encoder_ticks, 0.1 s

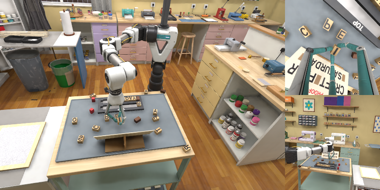R joints 96 26 -88 62 89 -93 -76, 757 -221 54, 0 0 -100, -36 93 0, 25, tips 0 -5 199, 23 13 199, -22 12 200. Torso joints 291. Base. Camera 1327 -64 721, -78 -4 -63, -10 99 6
3143,2346,1052,2749,3065,989,1189,25,0,-5,199,23,13,199,-22,12,200,291,0,0,2048

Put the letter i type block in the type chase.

3166,2415,1047,2924,3109,957,1315,10,0,-1,197,17,9,198,-14,9,198,291,0,0,2048
